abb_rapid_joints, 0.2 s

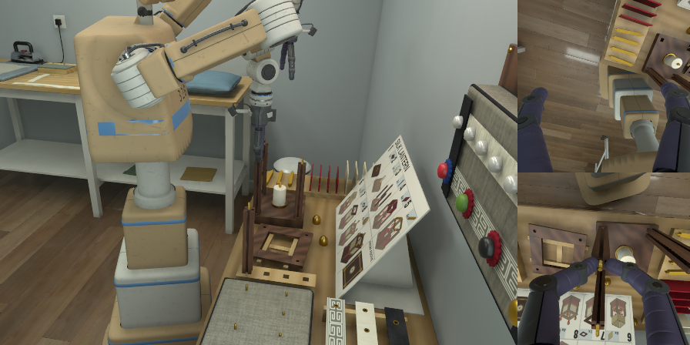R joints 117 9 -108 117 -67 17 124, 304 -107 209, 0 -1 -100, 28 96 -1, 6, tips 0 -14 144, 0 9 145. L joints 141 5 -135 77 -66 57 -117, 434 188 380, 0 0 -100, 0 -100 0, 126, tips 0 75 146, 0 -74 147. Torso joints 597. Base. Camera 127 -1153 668, 15 89 -43, 99 -15 3
T_ROB_R: MoveAbsJ [116.7,8.6,-108.0,116.9,-66.7,17.4,124.0], vmax, fine, tool0;
T_ROB_R: g_MoveTo 6.2;
T_ROB_R: Set_thumb [0.0,-13.6,144.4];
T_ROB_R: Set_index [0.0,9.2,144.6];
T_ROB_L: MoveAbsJ [141.2,5.1,-135.0,77.1,-66.4,57.2,-116.7], vmax, fine, tool0;
T_ROB_L: g_MoveTo 126.1;
T_ROB_L: Set_thumb [0.0,74.6,146.0];
T_ROB_L: Set_index [0.0,-74.0,146.6];
Set_torso [596.9];
Set_base [0.0,0.0,0.0];

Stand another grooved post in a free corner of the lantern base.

T_ROB_R: MoveAbsJ [116.7,8.6,-108.0,116.9,-66.6,17.3,124.1], vmax, fine, tool0;
T_ROB_R: g_MoveTo 12.2;
T_ROB_R: Set_thumb [0.0,-21.6,145.4];
T_ROB_R: Set_index [0.0,18.2,145.6];
Set_base [0.1,0.1,0.0];
